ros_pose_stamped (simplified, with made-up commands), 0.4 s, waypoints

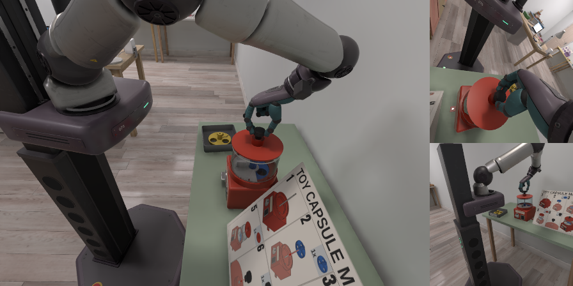R 480 92 978, 0 0 -100, -94 33 0, 22, tips 11 28 123, 24 64 124, 6 67 125, -10 43 56, -22 42 51. Base. Camera 454 -388 1293, -15 77 -61, 98 22 3
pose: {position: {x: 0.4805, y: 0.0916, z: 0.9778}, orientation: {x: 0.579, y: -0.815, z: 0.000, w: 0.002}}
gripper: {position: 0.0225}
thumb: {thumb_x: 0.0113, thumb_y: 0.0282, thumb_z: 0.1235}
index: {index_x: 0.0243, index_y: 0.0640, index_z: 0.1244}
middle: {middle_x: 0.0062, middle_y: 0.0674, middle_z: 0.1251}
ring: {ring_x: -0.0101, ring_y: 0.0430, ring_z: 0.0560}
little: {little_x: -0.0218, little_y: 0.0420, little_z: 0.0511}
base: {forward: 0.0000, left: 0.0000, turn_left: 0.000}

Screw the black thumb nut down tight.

pose: {position: {x: 0.4812, y: 0.0929, z: 0.9773}, orientation: {x: 0.613, y: -0.790, z: 0.001, w: 0.004}}
gripper: {position: 0.0077}
thumb: {thumb_x: 0.0215, thumb_y: 0.0516, thumb_z: 0.1153}
index: {index_x: 0.0219, index_y: 0.0545, index_z: 0.1215}
middle: {middle_x: 0.0055, middle_y: 0.0532, middle_z: 0.1198}
ring: {ring_x: -0.0102, ring_y: 0.0426, ring_z: 0.0560}
little: {little_x: -0.0215, little_y: 0.0420, little_z: 0.0511}
base: {forward: 0.0001, left: 0.0001, turn_left: -0.001}
